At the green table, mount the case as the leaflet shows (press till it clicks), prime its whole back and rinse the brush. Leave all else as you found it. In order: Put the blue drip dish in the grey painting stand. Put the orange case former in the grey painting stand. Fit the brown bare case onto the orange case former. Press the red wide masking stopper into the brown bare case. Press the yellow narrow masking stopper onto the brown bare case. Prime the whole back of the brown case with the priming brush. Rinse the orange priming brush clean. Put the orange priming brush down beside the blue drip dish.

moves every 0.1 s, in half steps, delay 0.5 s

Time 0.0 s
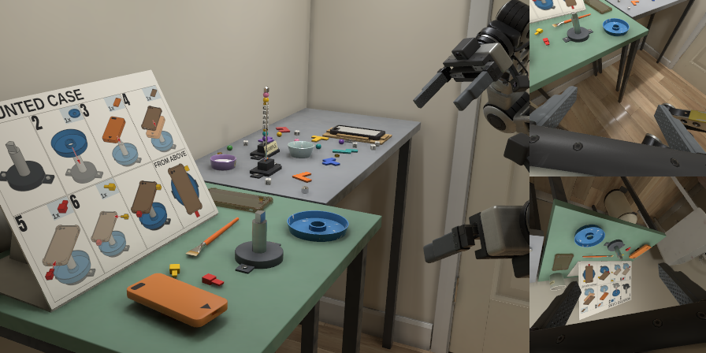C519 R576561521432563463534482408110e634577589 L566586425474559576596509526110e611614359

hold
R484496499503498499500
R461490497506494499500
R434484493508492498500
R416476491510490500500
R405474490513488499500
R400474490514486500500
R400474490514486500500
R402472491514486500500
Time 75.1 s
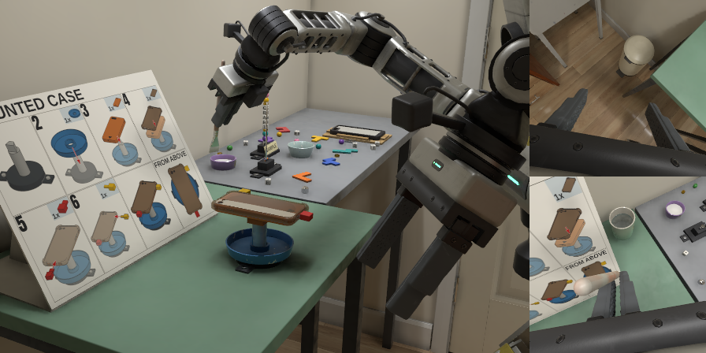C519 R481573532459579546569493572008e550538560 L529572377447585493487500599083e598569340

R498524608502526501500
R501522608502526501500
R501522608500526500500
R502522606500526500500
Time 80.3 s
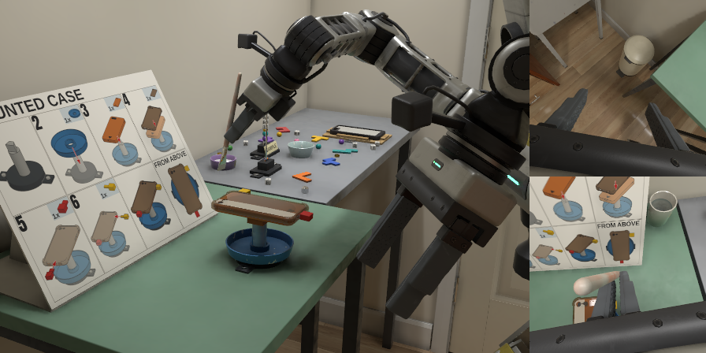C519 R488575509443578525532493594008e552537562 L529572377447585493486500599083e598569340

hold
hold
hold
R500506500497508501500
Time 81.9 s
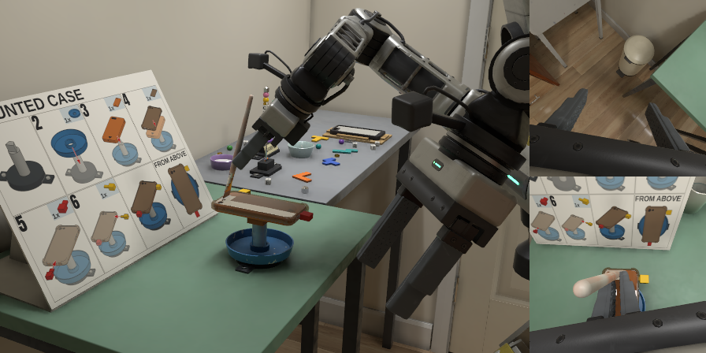C519 R493580492439577518522495597008e547536552 L529572377447585493487500599083e598569340

R517504490
R517502490
R517502490
R516502491
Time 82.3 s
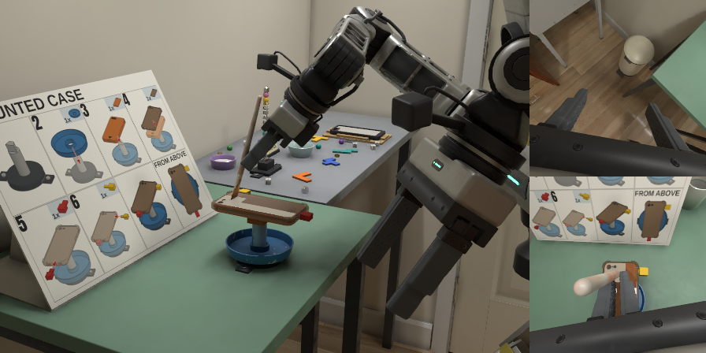C519 R496580491439577518522495597008e547535551 L529572377447585493486500599083e598569340

R517504493
R517504493
R517502493
R516504491
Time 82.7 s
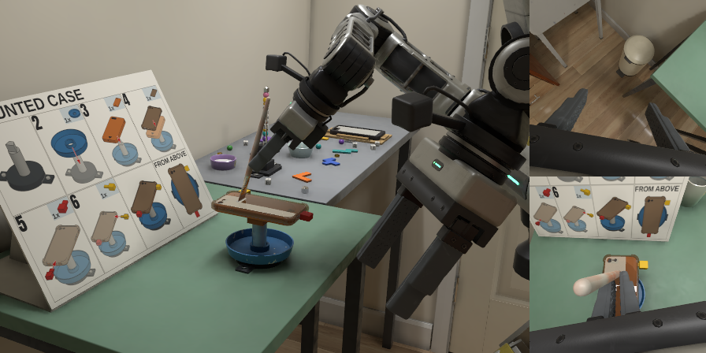C519 R499580489439577518522495597008e547534550 L529572377447585493486500599083e598569340

R516502491
R516502491
R517502493
R517502493
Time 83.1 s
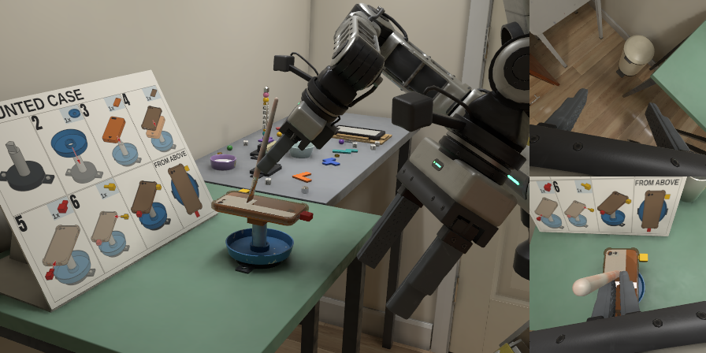C519 R502580488440578518522495597008e547534549 L529572377447585493486500599083e598569340

R516502491
R516502491e505492493
R516502491
R517502493
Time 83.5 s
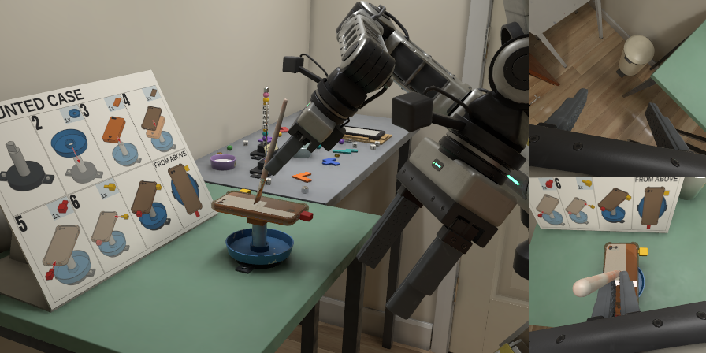C519 R506580486439577518522495597008e548532548 L529572377447585493486500599083e598569340

R515502493
R515502493
R515502493
R517502493
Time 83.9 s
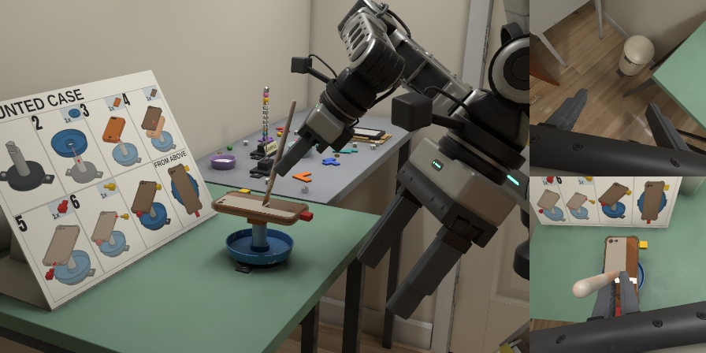C519 R509580485440578518522495597008e548531547 L529572377447585493486500599083e598569340

R516502491
R516502491
R516502491
R516502491
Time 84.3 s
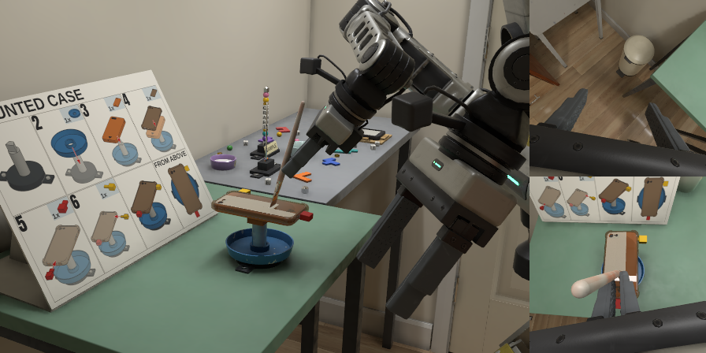C519 R512580483439577518522495597008e549530545 L529572377447585493486500599083e598569340

R516502491
R517502493
R517502493
R516502491
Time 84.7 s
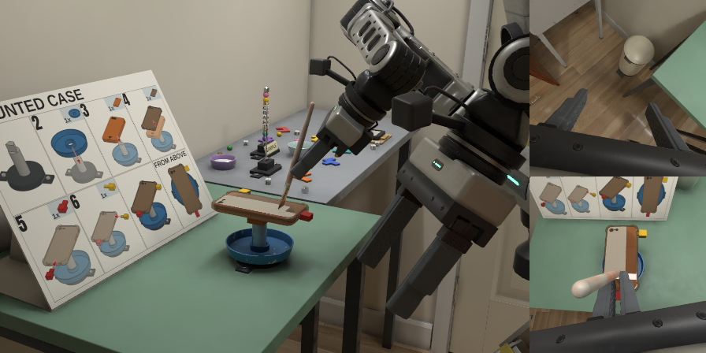C519 R515580482439577518522495597008e549529543 L529572377447585493486500599083e598569340

R515502493
hold
R504500498
R501488496
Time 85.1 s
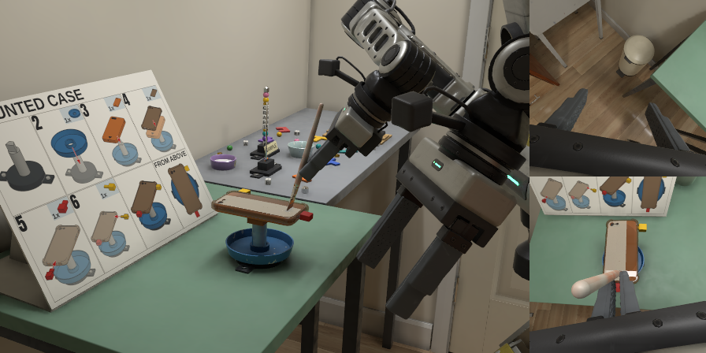C519 R519580480439577518522495597008e549528541 L529572377447585493486500599083e598569340

R498474492
R495468487
R494472481
R496484485
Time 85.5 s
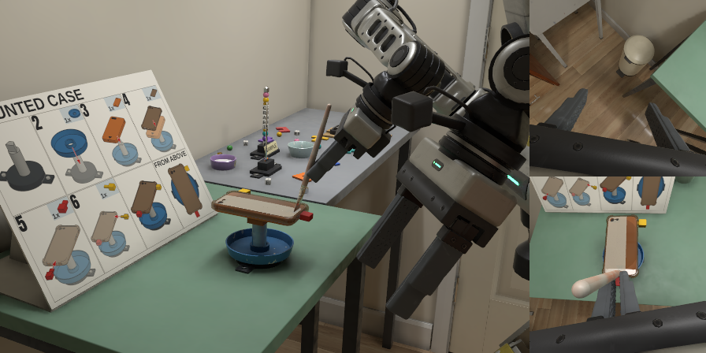C519 R521580479440578518522495597008e549527540 L529572377447585493486500599083e598569340

hold
hold
hold
R493486517498502499500
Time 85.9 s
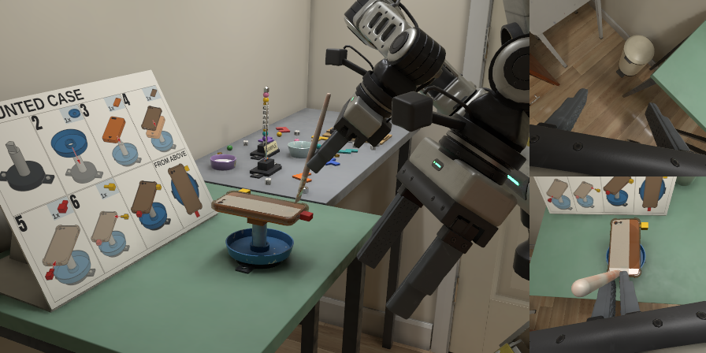C519 R521575477440578518522495597008e550526539 L529572377447585493486500599083e598569340

R487476540499502497500
R477484569499504494500
R470500593498504492500e516524586
R466508605497506491500e522532595
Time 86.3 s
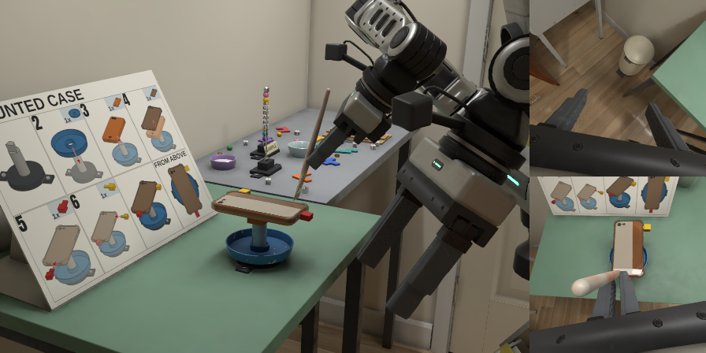C519 R520574475440578518522495597008e550526537 L529572377447585493486500599083e598569340

R465508607497506491500e525538590
R465508607500506490500
R465508607500506490500
R466506605498508492500
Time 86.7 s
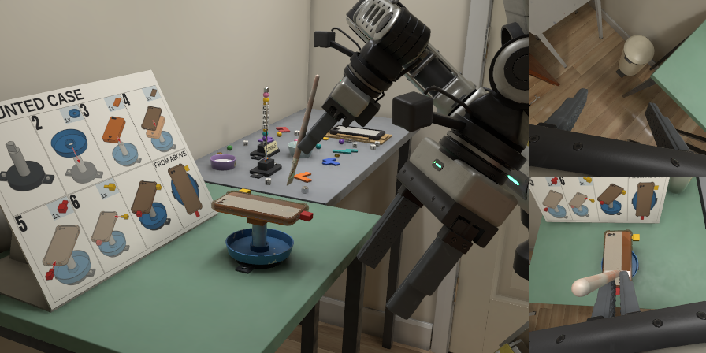C519 R516571489444581518524495597008e552529551 L529572377447585493487500599083e598569340

R463508606500512493500
R463510606499516494500
R463510606501520496500e528524536
R462512608502524497500
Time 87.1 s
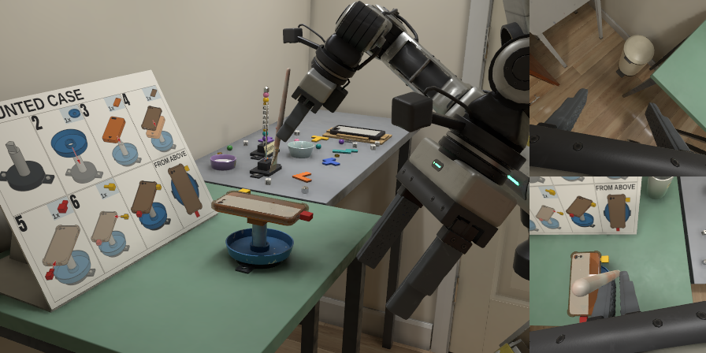C519 R509573509450584519527495596008e557535565 L529572377447585493487500599083e598569340

R462512608503528499500
R462514608504534501500
R462516608505538503500
R461516606507544505500
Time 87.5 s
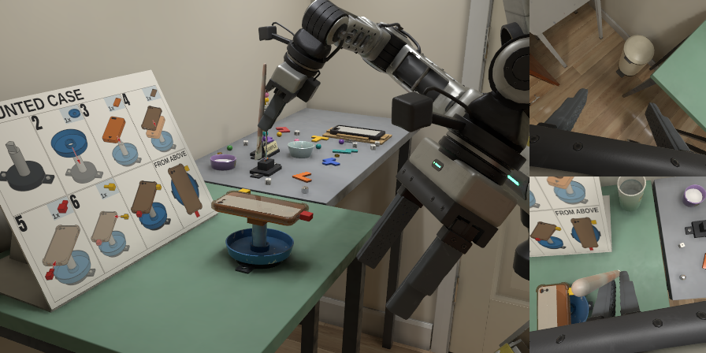C519 R500575535457587523538494592008e564545580 L529572377447585493487500599083e598569340

R461518606508550506500
R461518606509554508500e480500486
R460520604509556508500
R460518604509556508500
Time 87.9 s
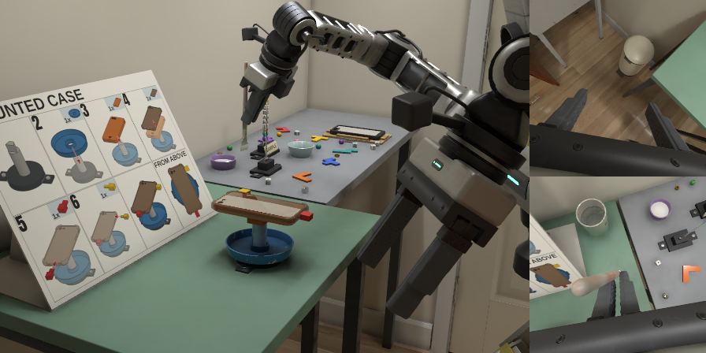C519 R492578559464587534559492580008e566550583 L529572377447585493487500599083e598569340

R463522596509552508500
R475530568507538507500
R485536536507520505500
R492524512503508502500
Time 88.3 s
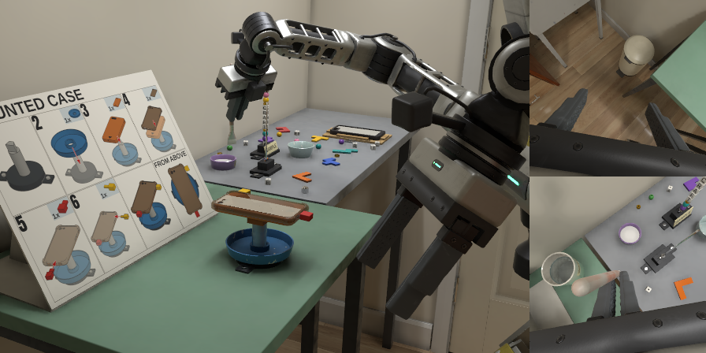C519 R485582579476584549583492556008e563551582 L529572377447585493486500599083e598569340

R496508502
hold
hold
hold
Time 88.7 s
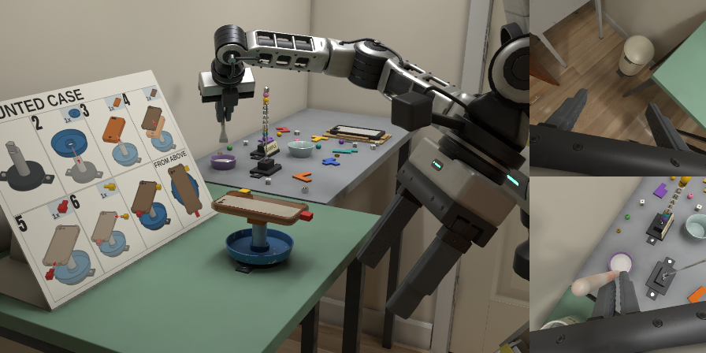C519 R479588597490581558596493526008e555553576 L529572377447585493486500599083e598569340

hold
R499500497
hold
hold
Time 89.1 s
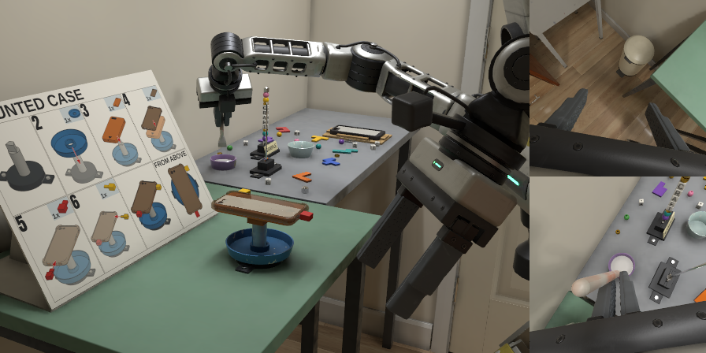C519 R478590598491580559597494524008e554554575 L529572377447585493486500599083e598569340

hold
R500512514
R501526530
R502534533
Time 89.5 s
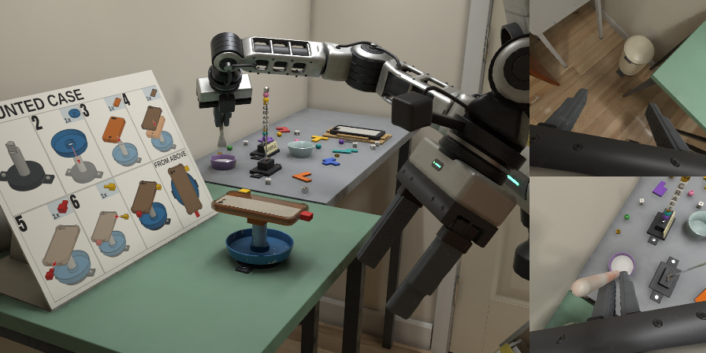C519 R478590598491580559597494524008e554554575 L529572377447585493486500599083e598569340

R502536526
R501534516
R501532506
R501524496
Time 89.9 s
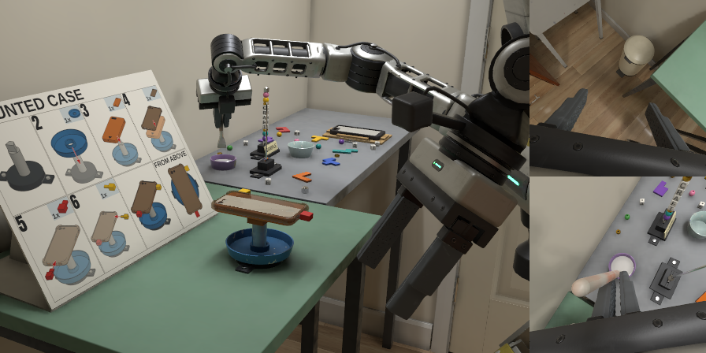C519 R478592599491580559597494524008e554554576 L529572377447585493486500599083e598569340

R500514490
R499506487
R499502487
R498500492
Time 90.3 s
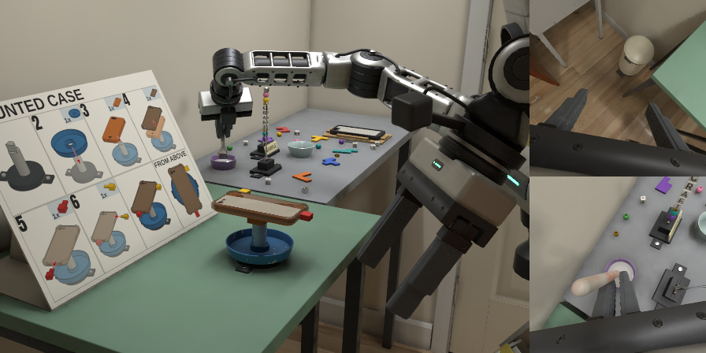C519 R478599604491580559597494524008e555558578 L529572377447585493487500599083e598570340

hold
hold
R500482500
R500462500
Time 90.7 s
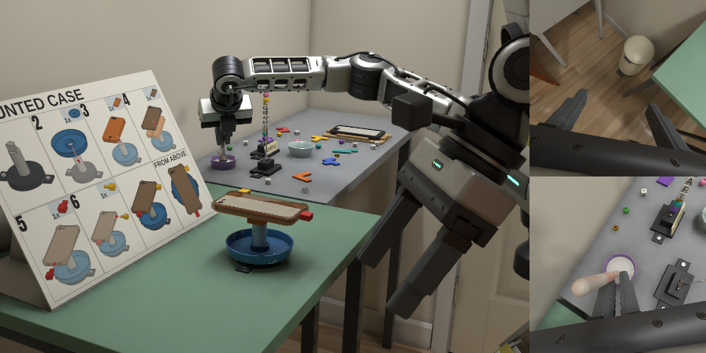C519 R478602602491580559597494524008e555559578 L529572377447585493486500599083e598569340

R502440494500498500500
R502434482500494500500
R506448449498482499500
R510468415497472498500
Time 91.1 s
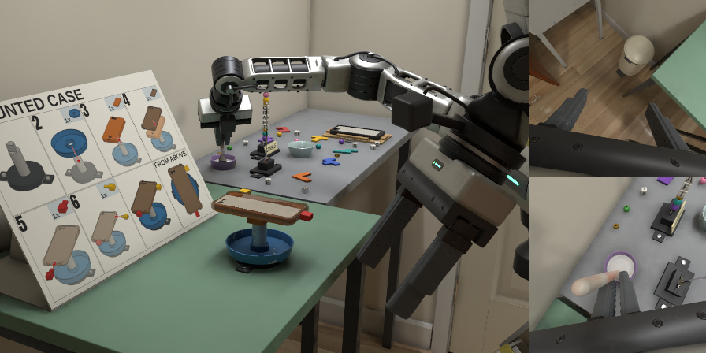C519 R478601602491580559597494524008e555559578 L529572377447585493486500599083e598570340

R512478399495468497500e515480506
R511480396495466497500
R511482396495466497500
R512484394493466495500
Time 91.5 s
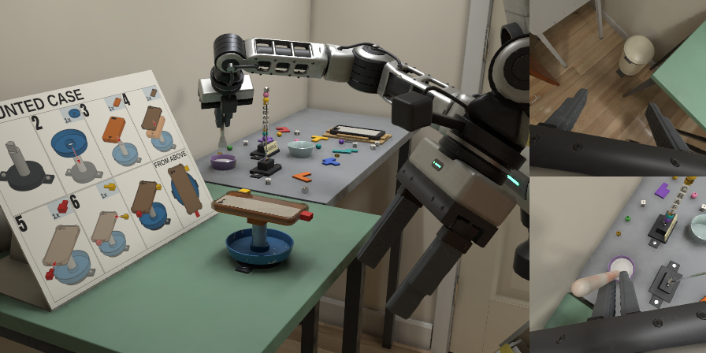C519 R479589596487580558595494530008e556554577 L529572377447585493486500599083e598569340

R511484393493466495500
R511482393495466497500
R512482394495466497500
R512482394495466497500e489480478
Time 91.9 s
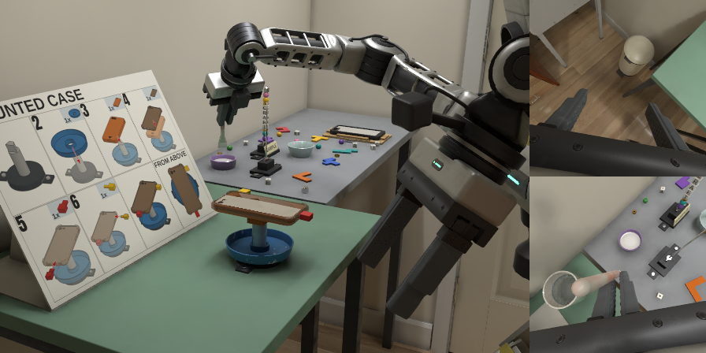C519 R481584577476582552586493550008e559551578 L529572377447585493486500599083e598569340

R512482394495466497500e488478475
R513482393495466497500e486478471
R515482394495466497500
R514482395495466497500
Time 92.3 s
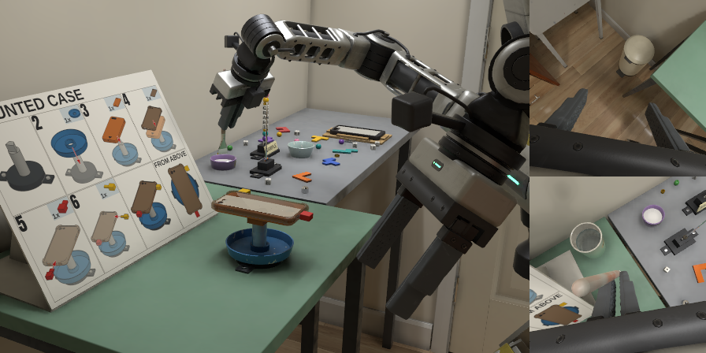C519 R483581554466584542571493571008e558548576 L529572377447585493486500599083e598569340

R512482394493464495500
R514484395495466497500
R514490403494468498500
R511500413494472498500
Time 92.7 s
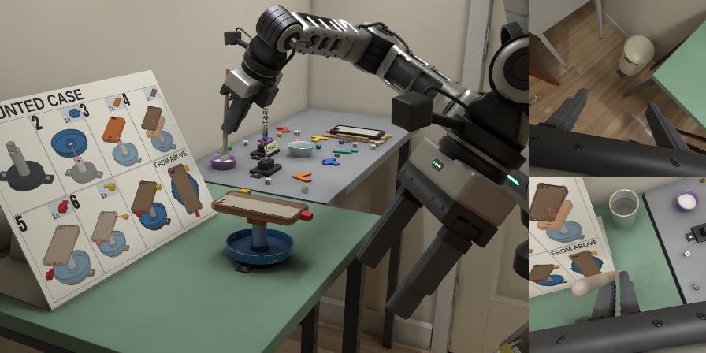C519 R486577531459587529550494586008e555544570 L529572377447585493486500599083e598569340

R506518449497484498500
R502532482500494500500
R501524498
R500508500
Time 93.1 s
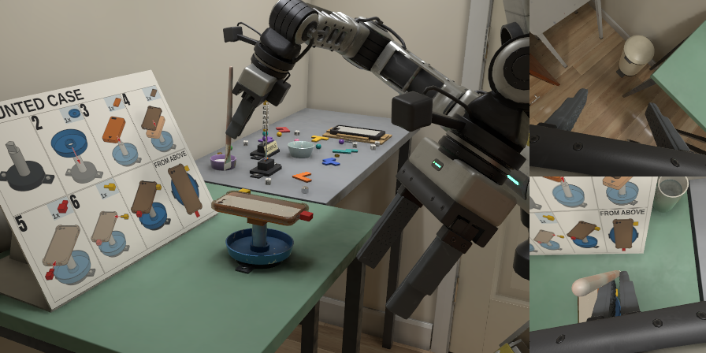C519 R490573506455588513524497597008e549540560 L529572377447585493486500599083e598569340

hold
hold
hold
hold
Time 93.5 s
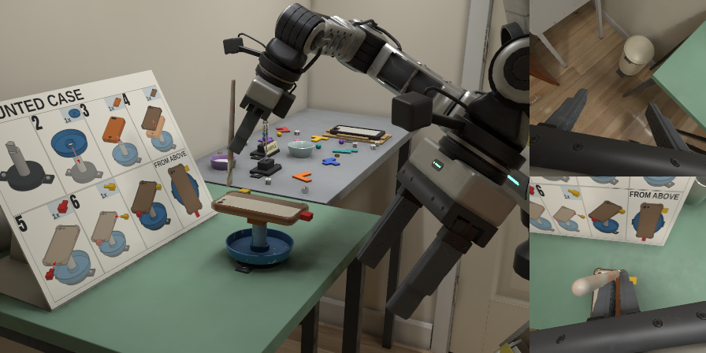C519 R491577499455589509516498599008e547541558 L529572377447585493487500599083e598569340

R499500502
R501500503
hold
hold
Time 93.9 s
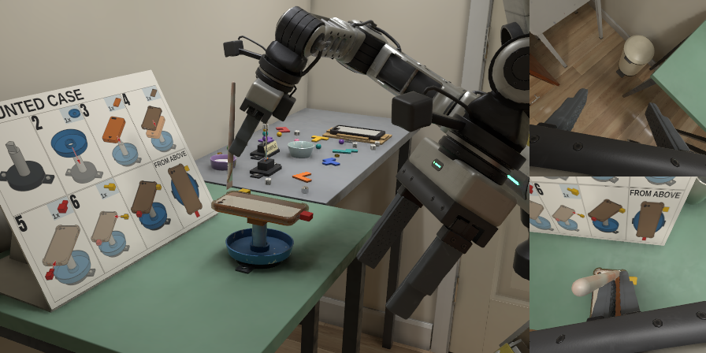C519 R491577499455589509516498599008e547542558 L529572377447585493486500599083e598569340

hold
R500506500498504499500
R501510498498506499500
R501510498500506500500
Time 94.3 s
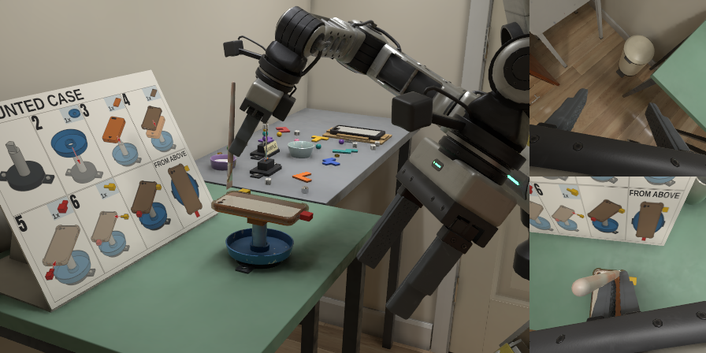C519 R491577499455589509516498599008e547542558 L529572377447585493486500599083e598569340

R500506500
R500504500
hold
hold
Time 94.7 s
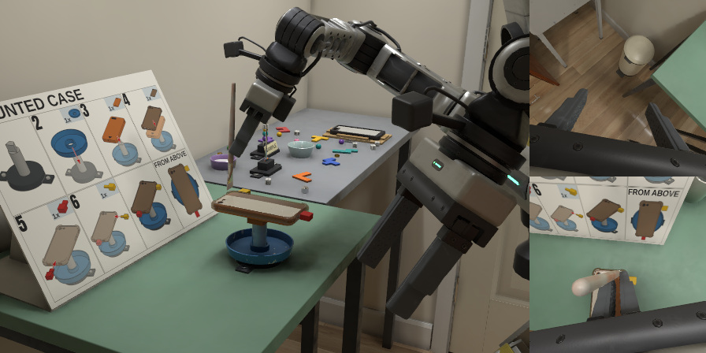C519 R491578499456589509518499598008e547542558 L529572377447585493486500599083e598569340

hold
R500502500
hold
R500502500
